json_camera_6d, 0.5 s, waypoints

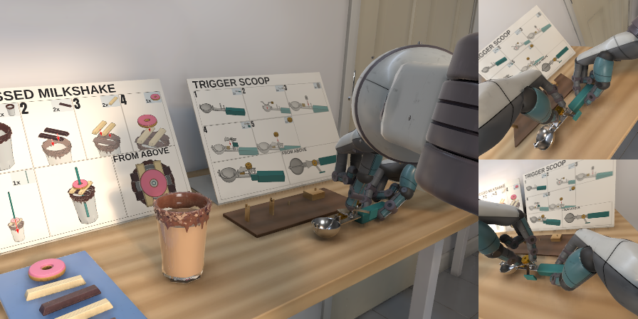R 292 106 975, -59 79 -18, -58 -25 78, 9, tips 24 37 154, 24 77 155, 9 55 78. L 230 76 911, -4 94 33, 29 32 -90, 0, tips 8 -46 154, 36 -71 155, 9 -56 87. Camera 396, 2 -96 -29
{"right": {"position": [0.292, 0.106, 0.975], "rotation": [-0.565, -0.564, -0.602, -0.578, -0.250, 0.777], "gripper": 0.009, "thumb": [0.024, 0.037, 0.154], "index": [0.024, 0.077, 0.155], "middle": [0.009, 0.055, 0.078]}, "left": {"position": [0.230, 0.076, 0.911], "rotation": [0.956, -0.062, 0.287, 0.291, 0.324, -0.900], "gripper": 0.000, "thumb": [0.008, -0.046, 0.154], "index": [0.036, -0.071, 0.155], "middle": [0.009, -0.056, 0.087]}}

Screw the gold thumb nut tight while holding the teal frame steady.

{"right": {"position": [0.292, 0.115, 0.977], "rotation": [-0.573, -0.559, -0.599, -0.577, -0.243, 0.780], "gripper": 0.000, "thumb": [0.021, 0.048, 0.151], "index": [0.026, 0.064, 0.151], "middle": [0.009, 0.055, 0.079]}, "left": {"position": [0.229, 0.077, 0.912], "rotation": [0.956, -0.063, 0.286, 0.291, 0.324, -0.900], "gripper": 0.009, "thumb": [0.014, -0.037, 0.154], "index": [0.031, -0.080, 0.155], "middle": [0.009, -0.056, 0.086]}}
